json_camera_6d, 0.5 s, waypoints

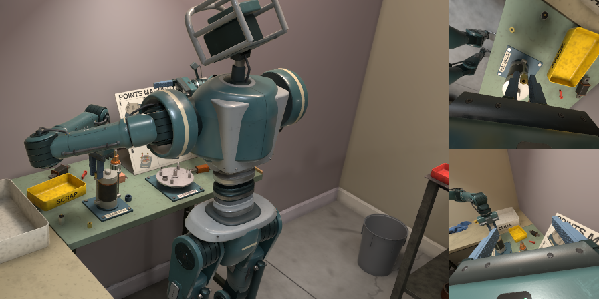R -231 -211 1985, -91 16 -37, -40 -51 76, 110. L -419 78 1772, -11 88 46, -81 -35 48, 20. Base. Camera 1891, 11 -88 -46
{"right": {"position": [-0.231, -0.211, 1.985], "rotation": [0.066, -0.846, -0.529, -0.399, -0.509, 0.763], "gripper": 0.110}, "left": {"position": [-0.419, 0.078, 1.772], "rotation": [-0.579, 0.321, -0.749, -0.808, -0.346, 0.477], "gripper": 0.020}, "base": [0.000, 0.000, 0.000]}

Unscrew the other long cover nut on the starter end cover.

{"right": {"position": [-0.231, -0.211, 1.985], "rotation": [0.066, -0.846, -0.529, -0.399, -0.509, 0.763], "gripper": 0.110}, "left": {"position": [-0.419, 0.078, 1.772], "rotation": [-0.859, 0.153, -0.488, -0.501, -0.446, 0.742], "gripper": 0.020}, "base": [0.000, 0.000, 0.000]}
